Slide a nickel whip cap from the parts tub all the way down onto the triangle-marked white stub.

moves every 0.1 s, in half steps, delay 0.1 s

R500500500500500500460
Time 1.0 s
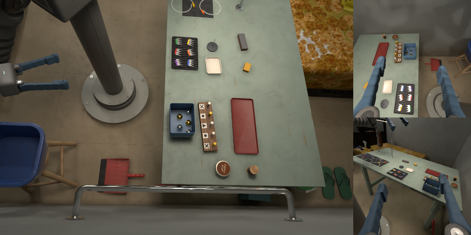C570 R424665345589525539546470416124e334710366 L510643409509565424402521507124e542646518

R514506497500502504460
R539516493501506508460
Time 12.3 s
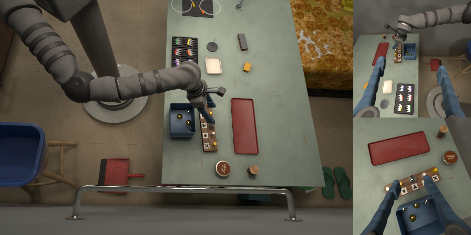C570 R554716332551584481482488402068e441662329 L510643409509565424402521507124e542646518

R463460511507514489500e461484468
Re481484484
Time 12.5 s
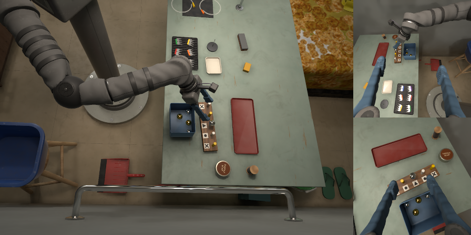C570 R549712334554581480476492403070e434661324 L510643409509565424402521507124e542646518

hold
hold
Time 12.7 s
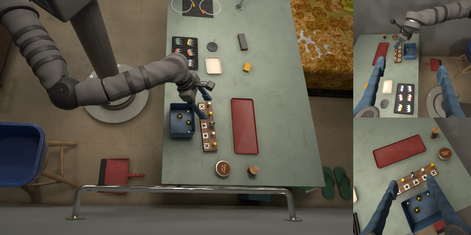C570 R548710334555581479474493404070e432659322 L510643410509565424402521507124e542646518

hold
R500500500
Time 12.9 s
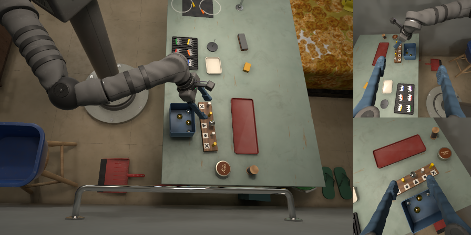C570 R548710334555581480474493404070e432659322 L510643409509565424402521507124e542646518

hold
hold
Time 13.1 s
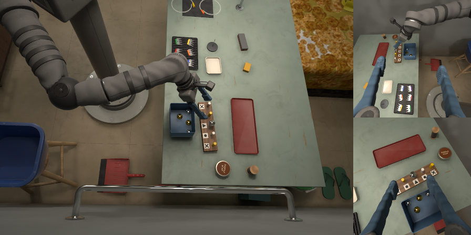C570 R548710334555581480474493404070e432659322 L510643409509565424402521507124e542646518

hold
hold
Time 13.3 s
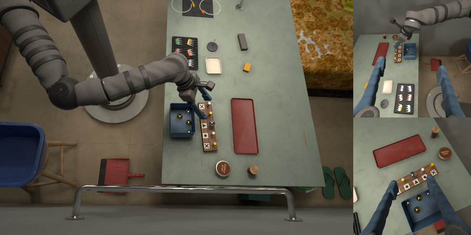C570 R548710334555581480474494404070e432659322 L510643409509565424402521507124e542646518

hold
hold
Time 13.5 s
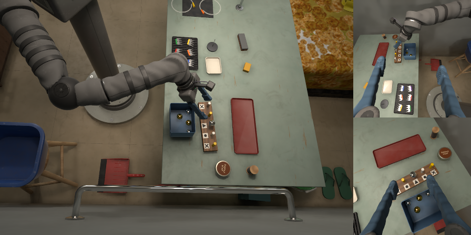C570 R548710334555581480474494404070e432659322 L510643409509565424402521507124e542646518

hold
hold
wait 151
done
